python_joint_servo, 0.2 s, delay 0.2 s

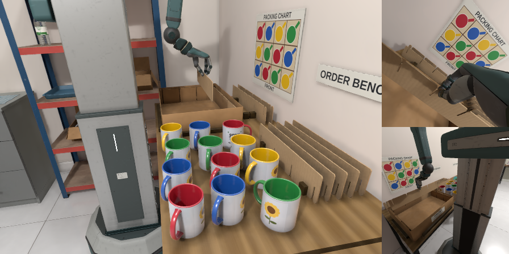R joints 94 67 123 -57 2, 42 -443 220, 0 -16 -99, -10 -98 16, 0, tips 15 41 123, 21 52 126, 3 54 124. Torso joints 963. Base. Camera -1078 -191 442, 90 -14 -41, -17 -98 -5
arm.servo_j([1.647, 1.176, 2.154, -0.997, 0.027])
arm.gripper.move(0.000)
arm.move_thumb(0.015, 0.041, 0.123)
arm.move_index(0.021, 0.052, 0.126)
arm.move_middle(0.003, 0.054, 0.124)
torso.move(0.963)
base.move(0.000, 0.000, 0.000)

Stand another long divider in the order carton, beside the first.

arm.servo_j([1.643, 1.207, 2.132, -1.004, 0.032])
arm.move_thumb(0.021, 0.075, 0.104)
arm.move_index(0.018, 0.027, 0.113)
arm.move_middle(0.005, 0.043, 0.118)
